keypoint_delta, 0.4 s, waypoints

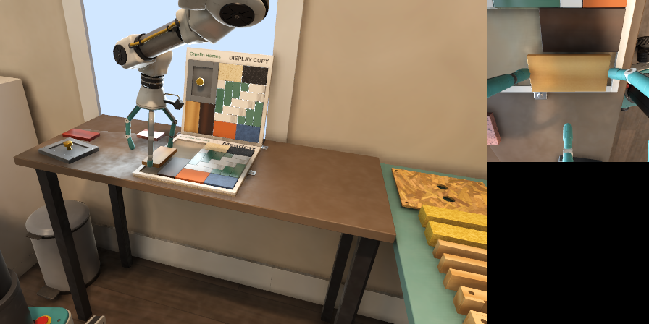R -258 434 867, -12 99 3, -71 -6 -70, 118, tips 0 -67 199, 60 36 200, -51 29 201. Base. Camera 477, 2 47 88, 100 -5 0

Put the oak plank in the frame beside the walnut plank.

R499505502489499488511501510t500507501i493491501m500500500 B500500500
